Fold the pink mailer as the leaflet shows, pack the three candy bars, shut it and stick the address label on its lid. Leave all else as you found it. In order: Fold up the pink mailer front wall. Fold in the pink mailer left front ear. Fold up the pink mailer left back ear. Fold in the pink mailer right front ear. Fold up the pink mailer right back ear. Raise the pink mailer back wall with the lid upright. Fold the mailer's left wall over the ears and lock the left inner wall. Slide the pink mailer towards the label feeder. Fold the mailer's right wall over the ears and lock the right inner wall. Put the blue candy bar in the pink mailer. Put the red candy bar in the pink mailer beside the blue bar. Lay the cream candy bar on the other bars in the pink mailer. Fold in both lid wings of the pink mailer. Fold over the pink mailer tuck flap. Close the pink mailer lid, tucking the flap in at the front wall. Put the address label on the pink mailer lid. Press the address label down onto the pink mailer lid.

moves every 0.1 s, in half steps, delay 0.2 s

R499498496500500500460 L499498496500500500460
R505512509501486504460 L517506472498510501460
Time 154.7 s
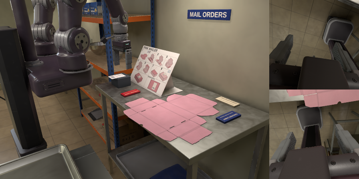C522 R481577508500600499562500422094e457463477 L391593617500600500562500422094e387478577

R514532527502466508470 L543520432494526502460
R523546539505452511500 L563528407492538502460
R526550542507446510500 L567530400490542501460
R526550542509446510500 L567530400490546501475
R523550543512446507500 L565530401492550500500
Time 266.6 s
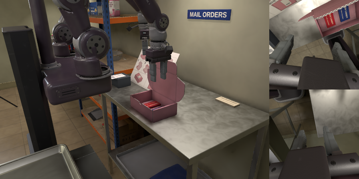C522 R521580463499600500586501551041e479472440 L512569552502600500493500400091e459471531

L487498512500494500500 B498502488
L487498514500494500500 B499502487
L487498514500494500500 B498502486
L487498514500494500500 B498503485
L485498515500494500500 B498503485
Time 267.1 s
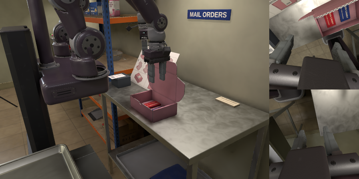C522 R519580459499600500588501548041e476472438 L512569552502600499493500400091e459471531

L484498517500494500500 B498503484
L484498517500494500500 B498503484
L484498517500494500500 B498503483
L482500518500494500500 B498503482
L483500519500492500500 B497503481
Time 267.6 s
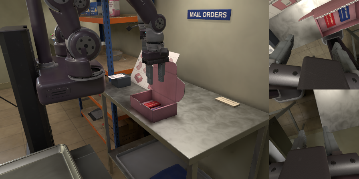C522 R517580454499600500591501542041e473472436 L512569552502600499493499400091e459470532

L481498520502492499500 B497503481
L481498520502492499500 B497504480
L481498520500492500500 B497504480
L481498522500492500500 B497504479
L479498522500492500500 B497504478
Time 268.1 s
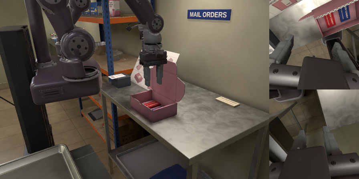C522 R514580448499600500593501536041e468472433 L512569552502600500493500400091e460469533

L479498522500490500500 B497504478
L479498522500490500500 B497504478
L477498523500490500500 B497504477
L477498523500492500500 B497504476
L478498525501490502500 B497504476
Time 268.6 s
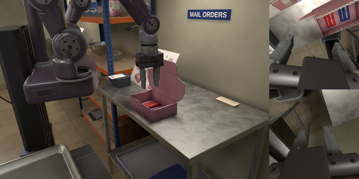C522 R510580442499600500596501528041e463472431 L512569552502600499493499400091e460468533

L478498525501490502500 B497504476
L478498525502490499500 B497505476
L478498525502490499500 B497505476
L476498525500490500500 B496505475
L476498525500490500500 B496504475
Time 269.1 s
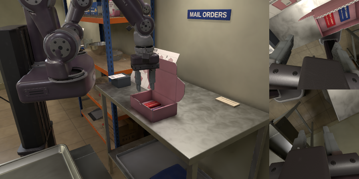C522 R505580436499600500598501519041e458472429 L512569552502600500493500400091e461467534

L476498525500490500500 B497504474
L476498525500490500500 B497504474
L478498527500490500500 B496505474
L478498527502490499500 B496505475
L475498528502490499500 B497505474
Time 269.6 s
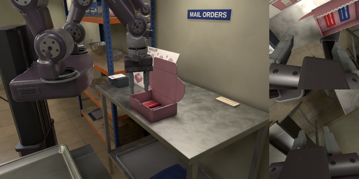C522 R499580429499600500600501510041e451472427 L512569552502600499493499400091e462466535

L475498528500490500500 B497505474
L476498525501490502500 B496505474
L476500525501490502500 B496504474
L476498525500488500500 B497504474
L476498525500488500500 B497505475
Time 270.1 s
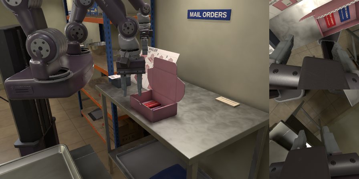C522 R493580424499600500600501500041e445472426 L512569553502600499493499400091e463465535

L476498525500490500500 B497505475
L477498527500490500500 B496505475
L476498525502490499500 B496504475
L476498525502490499500 B497504475
L478498525500490500500 B497504475
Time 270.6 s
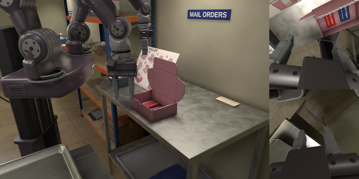C522 R486580419499600500600501491041e438472425 L512569553502600499493499400091e463464535

L479498522501490502500 B497505475
L478498525501490502500 B497505476
L478498525500492500500 B497504476
L478500525500492500500 B496504477
L477498523502490499500 B496504477
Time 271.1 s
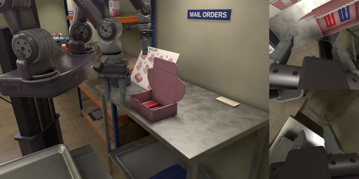C522 R479580414499600500598501482041e432472425 L512569553502600499493499400091e464463535

L479498521502490499500 B497504478
L479498522500492500500 B498504478
L481498522500492500500 B497504479
L483498521500492500500 B497504479
L481498522500492500500 B497504479
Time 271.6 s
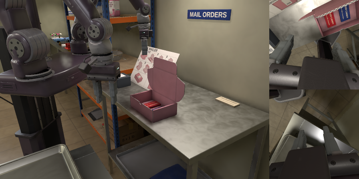C522 R472580411500600500596501474041e426472426 L511569553502600499493499400091e465462535

L481498520500492500500 B497503480
L483500519501492502500 B497503481
L482498518502492501500 B498503482
L484498517502492499500 B498504482
L484498517500494500500 B498503483
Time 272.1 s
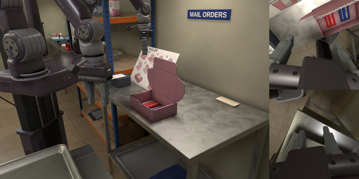C522 R465580409499600500594501467041e421472426 L511569553502600499493499400091e466462535

L484498517500494500500 B498503483
L484498517500494500500 B498503484
L485498515500494500500 B498503485
L485498515500494500500 B498502486
L487498514500494500500 B498502487
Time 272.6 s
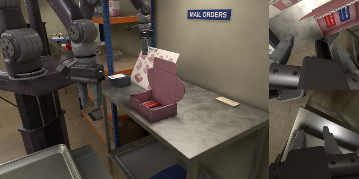C522 R460580407499600500592501461041e417472427 L512569553502600499493499400091e467461535

L489498511 B498502487
L489498511502496499500 B498502488
L491500511502494499500 B498502489
L491500511 B499502490
L490498509500496500500 B499502491
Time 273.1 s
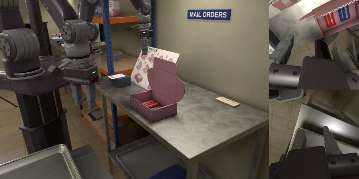C522 R456580406499600500590501456041e414472428 L512569552502600500493500400091e467461535

L492498508 B499502492
L491498507500498500500 B499501492
L491498507500498500500 B499501493
L493498504500498500500 B499501494
L495498504500498500500 B499501495
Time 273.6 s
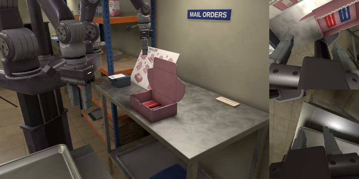C522 R453580405499600500589501453041e412472429 L512569553502600499493500400091e467461535

L495500504 B500501496
L497500503500498500500
B500500498
L498498501
L495498497
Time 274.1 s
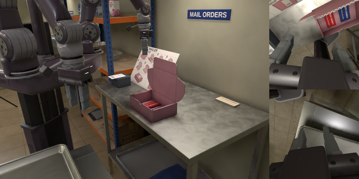C522 R452580405499600500588501452041e412472429 L512569553502600499493499400091e468461535

L495498495 B500501499
L494498500 B500501497
L491498507500498500500 B501501495
L488498510 B502502494
L486498508500496500500 B503502492
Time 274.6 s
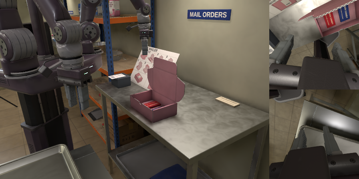C522 R451580405499600500587501452041e411472429 L512569552502600499492499400091e468460534

L482498511 B503503490
L479498514501496502500 B503503488
L478498517501494502500 B504503487
L474500520500494500500 B504503486
L472498520500494500500 B504504485
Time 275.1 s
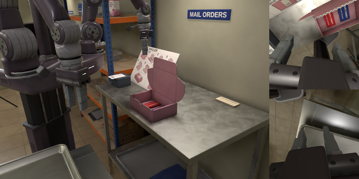C522 R450580404499600500586501448041e411472429 L512569552502600499492499400091e469460533

L471498521502492499500 B505505483
L469498523502492499500 B506505481
L468500526500492500500 B506505480
L466500526501492502500 B505505480
L464498527501492502500 B506505479
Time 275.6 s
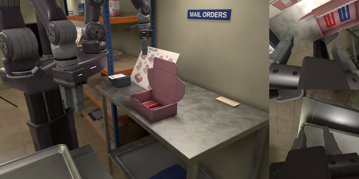C522 R448580402500600500582501443041e411472430 L512569552502600499493500400091e471459531

L460498528500490500500 B506506478
L460498528500490500500 B507506477
L461498530502490499500 B507506476
L461500530502490501500 B507506476
L459498530501490502500 B507506476
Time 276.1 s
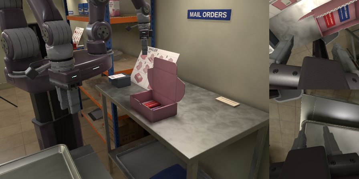C522 R445580399500600500577501437041e410472430 L511569552502600499493499400091e474458529

L457498531501490502500 B507506475
L457498531500490500500 B507506475
L459498530502490499500 B507507475
L459498532502490501500 B507507475
L459500532501492502500 B507506475
